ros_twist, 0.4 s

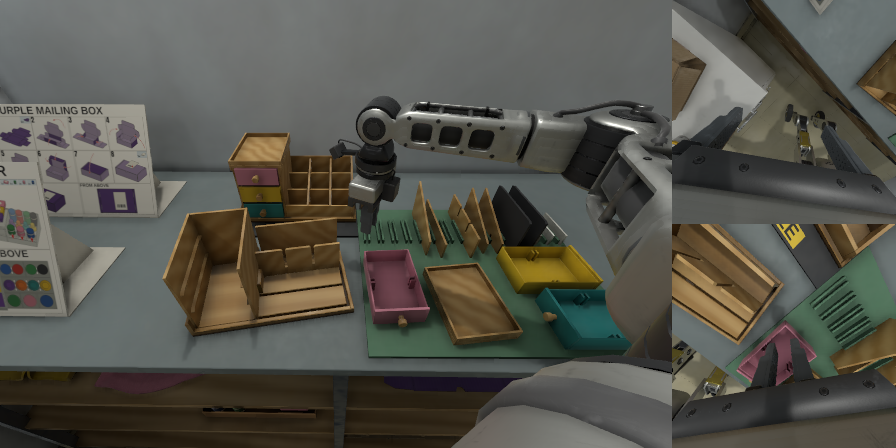R 448 -309 976, 0 0 -100, 54 -84 0, 19. L 401 339 1158, 0 0 -100, 0 -100 0, 110. Base. Head -30 41. Camera 113 -42 1344, 65 -37 -66, -49 -87 0

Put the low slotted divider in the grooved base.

right_twist: {linear: {x: -0.053, y: -0.275, z: 0.043}, angular: {x: 0.00, y: -0.01, z: -1.20}}
right_gripper: {position: 0.019}
left_twist: {linear: {x: 0.000, y: 0.000, z: 0.000}, angular: {x: 0.00, y: 0.00, z: 0.00}}
left_gripper: {position: 0.110}
cmd_vel: {linear: {x: 0.000, y: 0.000}, angular: {z: 0.000}}
head: {pan: 0.00, tilt: 0.00}
